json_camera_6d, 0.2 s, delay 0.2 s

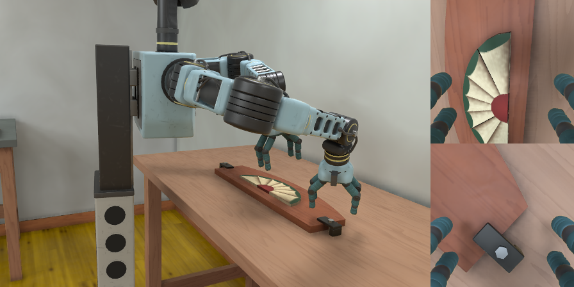R 309 153 1055, 9 85 51, 94 10 -33, 87, tips 19 -52 131, 19 51 131, -19 52 131, -19 -51 131. L 188 45 1176, 16 94 31, -88 27 -38, 90, tips 19 53 131, 19 -52 131, -19 -52 131, -19 53 131. Base. Camera 453, 3 -97 -22
{"right": {"position": [0.309, 0.153, 1.055], "rotation": [0.335, -0.511, 0.792, 0.938, 0.098, -0.333], "gripper": 0.087, "thumb": [0.019, -0.052, 0.131], "index": [0.019, 0.051, 0.131], "middle": [-0.019, 0.052, 0.131], "ring": [-0.019, -0.051, 0.131]}, "left": {"position": [0.188, 0.045, 1.176], "rotation": [0.439, 0.211, -0.873, -0.884, 0.274, -0.379], "gripper": 0.090, "thumb": [0.019, 0.053, 0.131], "index": [0.019, -0.052, 0.131], "middle": [-0.019, -0.052, 0.131], "ring": [-0.019, 0.053, 0.131]}, "base": [0.000, 0.000, 0.000]}

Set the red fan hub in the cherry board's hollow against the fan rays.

{"done": true}
